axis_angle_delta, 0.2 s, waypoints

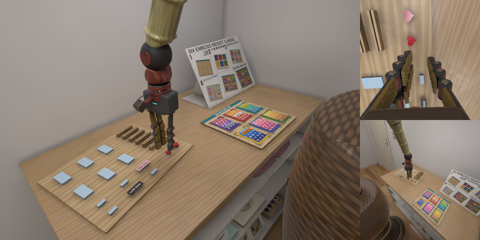R 565 55 79, 0 -1 -100, -99 -13 0, 26. Base. Camera 118 435 489, 61 -62 -49, -73 -68 -5

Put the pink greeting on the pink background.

position: 2.1 4.7 -0.5; rotation: 0.53 -0.08 0.85 1.2
base: 0.0 0.0 0.0
